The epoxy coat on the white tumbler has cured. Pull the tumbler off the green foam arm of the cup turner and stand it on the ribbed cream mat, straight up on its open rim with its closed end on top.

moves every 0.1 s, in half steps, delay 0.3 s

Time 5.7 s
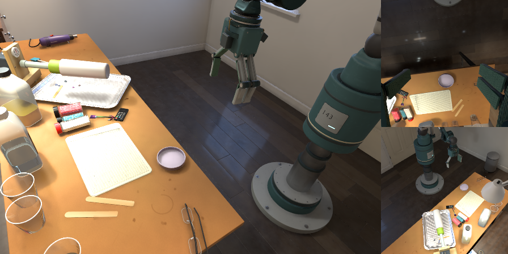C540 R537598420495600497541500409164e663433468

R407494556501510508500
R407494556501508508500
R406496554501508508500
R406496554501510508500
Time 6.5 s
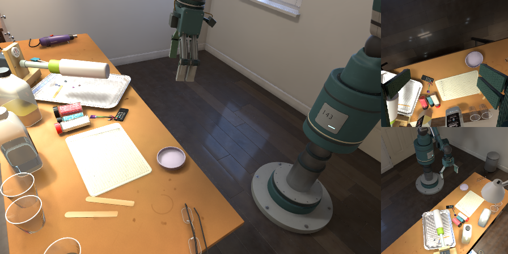C540 R496596444489599497527501404164e641442472

R407496556500510508500
R406496554500510508500
R407498556501510508500
R406500554501508508500
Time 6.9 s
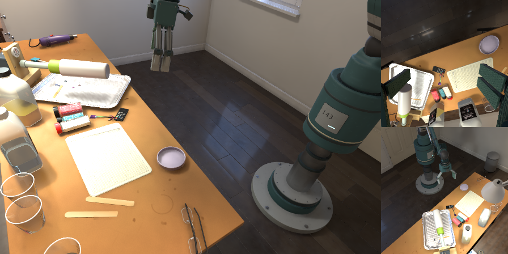C540 R475595456486599498521501402164e629448475

R406502554500508508500
R406502552500510508500
R404504555501510508500
R406506554501508508500
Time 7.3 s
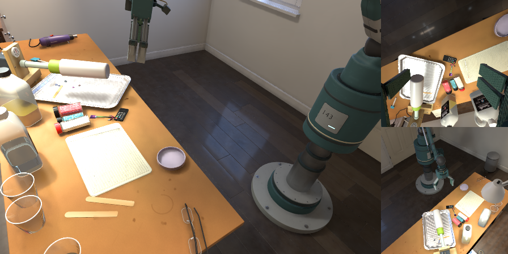C540 R455594468483599498514501401164e616457479

R406508552500508508500
R406512552500510508500
R406520550501510508500
R408528550502508510500
